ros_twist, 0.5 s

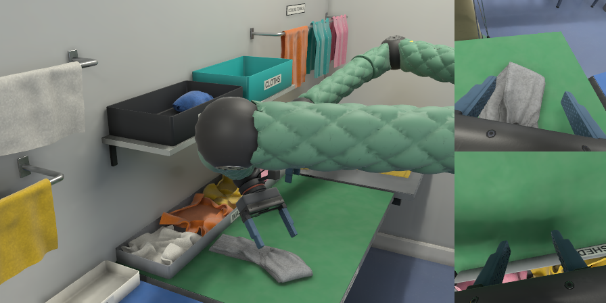R 688 -146 103, 9 0 -100, 0 100 0, 60. L 594 203 85, -65 37 -67, 46 88 3, 94. Base. Camera 206 1148 684, 46 -82 -34, -88 -48 -1

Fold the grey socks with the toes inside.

right_twist: {linear: {x: 0.000, y: 0.001, z: 0.000}, angular: {x: 0.00, y: 0.00, z: 0.00}}
right_gripper: {position: 0.060}
left_twist: {linear: {x: 0.040, y: -0.011, z: 0.000}, angular: {x: -0.16, y: -0.51, z: 0.22}}
left_gripper: {position: 0.094}
cmd_vel: {linear: {x: 0.000, y: 0.000}, angular: {z: 0.000}}
